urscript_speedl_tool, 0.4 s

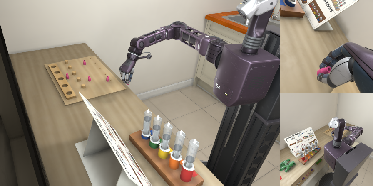R -24 642 1049, -1 100 1, -52 0 -85, 9, tips 13 27 104, 20 48 105, 5 49 105, -9 36 47, -18 35 43. Base. Camera 765, 3 56 83, 100 -6 0

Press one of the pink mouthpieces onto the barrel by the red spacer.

speedl(in_tool([0.189, 0.126, -0.057, 0.00, 0.01, -0.16]), a=5)
rq_move(255)
set_thumb([0.000, 0.000, 0.000])
set_index([0.000, 0.000, 0.000])
set_middle([0.000, 0.000, 0.000])
set_ring([0.000, 0.000, 0.000])
set_little([0.000, 0.000, 0.000])
set_base([0.000, 0.000, 0.000])
